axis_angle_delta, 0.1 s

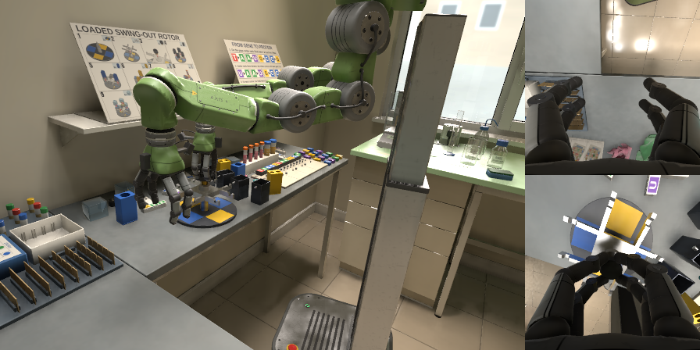R 490 209 134, 0 0 -100, 17 -99 1, 5, tips 20 -11 145, 18 10 145, -18 11 146, -18 -13 146. L 404 540 185, 0 0 -100, -97 24 0, 87, tips 18 52 147, 18 -51 146, -18 -51 147, -18 51 147. Base. Camera -13 1083 527, 31 -88 -35, -93 -35 7

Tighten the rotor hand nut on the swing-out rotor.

right position: -0.1 0.0 0.0; rotation: 0.01 0.18 0.98 0.3; gripper: 2.3; thumb: -0.1 -1.0 0.1; index: 0.0 1.1 0.1; middle: 0.0 1.0 0.1; ring: 0.0 -0.8 0.1
left position: 0.0 0.0 0.0; rotation: 0.98 -0.20 0.04 0.1; gripper: 8.8; thumb: 0.0 0.0 0.0; index: 0.0 0.0 0.0; middle: 0.0 -0.1 0.0; ring: 0.0 0.0 0.0
base: 0.0 0.0 0.0
